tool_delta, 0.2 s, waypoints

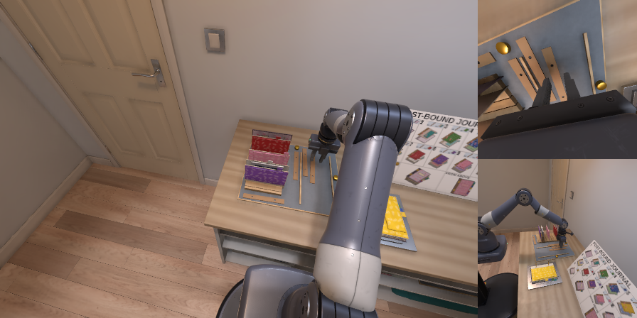R 340 681 564, 0 100 1, 97 1 -24, 28. Base. Camera 731, 0 77 64, 100 0 0

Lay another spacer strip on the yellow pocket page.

R503496508499500499500 B500500500
